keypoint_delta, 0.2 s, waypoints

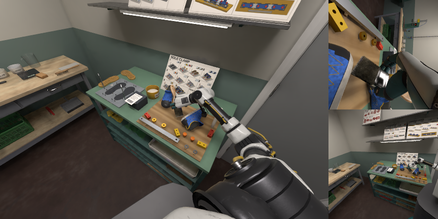R 87 557 585, -18 76 63, -96 0 -28, 45, tips 15 16 124, 24 75 125, 6 76 125, -10 43 56, -22 42 51. Base. Head -30 45. Camera 670, 0 71 70, 100 0 0

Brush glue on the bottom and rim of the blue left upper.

R509503487485499496514499504t503531492i498484497m500486496r500500500l500500500 B500500500 E501500
